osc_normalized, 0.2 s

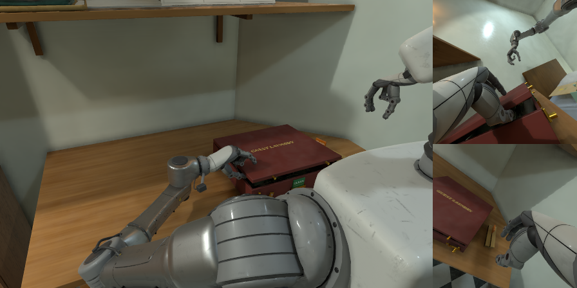R 517 -391 293, 0 0 -100, 100 5 0, 43, tips 14 21 134, 25 80 135, 7 80 135, -11 43 71. L 555 37 114, 0 -79 -62, -16 61 -78, 24, tips 14 -23 134, 16 -80 136, 7 -47 80, -11 -43 72. Base. Camera -123 355 659, 82 -25 -52, -28 -96 1

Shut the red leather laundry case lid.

[0.000, 0.000, 0.000, 0.000, 0.000, 0.000, 0.17, 0.000, 0.000, 0.000, 0.000, 0.000, 0.000, 0.000, 0.000, 0.000, 0.000, 0.000, 0.000, -0.006, 0.022, -0.017, 0.000, 0.000, 0.000, 0.57, 0.000, 0.000, 0.000, 0.000, 0.000, 0.000, 0.000, 0.000, 0.000, 0.000, 0.000, 0.000, 0.000, 0.000, 0.000]
